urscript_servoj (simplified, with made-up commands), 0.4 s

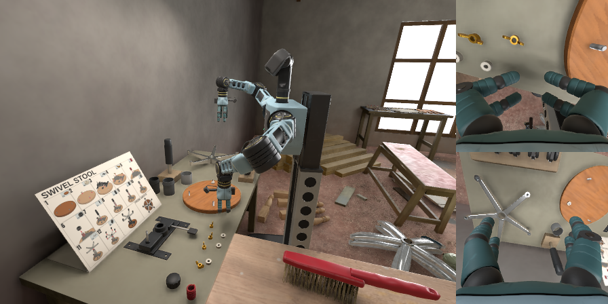R joints 147 70 -124 119 -65 99 136, 376 -289 389, 0 0 -100, 0 100 0, 112, tips 19 -66 131, 19 66 131, -19 66 131, -19 -66 131. L joints 83 73 -122 130 -119 62 -18, 309 260 62, 1 -1 -100, 12 -99 1, 31, tips 19 23 109, 19 -24 110, -19 -24 109, -19 23 109. Torso joints 653. Base. Camera 227 1143 670, 7 -94 -34, -100 -8 2
right: servoj([2.5635, 1.2158, -2.1671, 2.0776, -1.1284, 1.7285, 2.3685])
right: rq_move(0)
right: set_thumb([0.019, -0.066, 0.131])
right: set_index([0.019, 0.066, 0.131])
right: set_middle([-0.019, 0.066, 0.131])
right: set_ring([-0.019, -0.066, 0.131])
left: servoj([1.4493, 1.2692, -2.1309, 2.2693, -2.0797, 1.0898, -0.3098])
left: rq_move(185)
left: set_thumb([0.019, 0.023, 0.109])
left: set_index([0.019, -0.024, 0.110])
left: set_middle([-0.019, -0.024, 0.109])
left: set_ring([-0.019, 0.023, 0.109])
set_torso([0.653])
set_base([0.000, 0.000, 0.0000])

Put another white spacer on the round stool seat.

right: servoj([2.5621, 1.2133, -2.1677, 2.0758, -1.1294, 1.7277, 2.3679])
left: servoj([1.4014, 1.5409, -2.1696, 2.1859, -2.0889, 0.9717, -0.5798])
left: set_index([0.019, -0.024, 0.109])
set_base([0.000, 0.000, -0.0002])
